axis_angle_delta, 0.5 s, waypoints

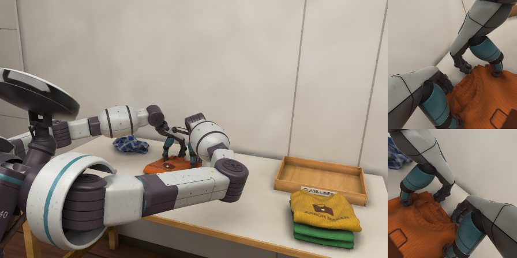R 958 -143 823, -6 -1 -100, 98 19 -6, 70, tips 21 13 153, 30 103 154, 6 103 154. L 973 -18 823, -6 3 -100, -90 42 6, 77, tips 21 -10 153, 29 -107 155, 6 -107 155. Base. Camera -501 -771 1487, 87 38 -30, 41 -91 3

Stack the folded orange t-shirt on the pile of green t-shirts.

right position: -0.9 0.1 -0.3; rotation: -0.17 0.92 0.34 2.8; gripper: 5.4; thumb: 0.0 0.8 0.0; index: 0.0 -0.7 0.0; middle: 0.0 -1.0 0.0
left position: -1.0 0.2 -0.3; rotation: 0.37 0.85 -0.37 3.2; gripper: 6.1; thumb: 0.0 -0.8 0.0; index: 0.0 0.5 0.0; middle: 0.0 1.0 0.0
base: 0.0 0.0 0.0
